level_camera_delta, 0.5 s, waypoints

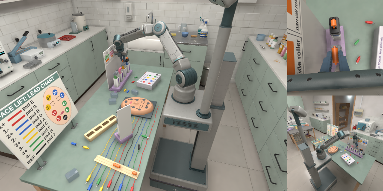R -192 627 1443, 6 90 43, 96 6 -27, 15. Base. Camera 831, -1 58 81, 100 1 0

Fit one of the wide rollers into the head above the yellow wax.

R500512500500498500498 B500500500
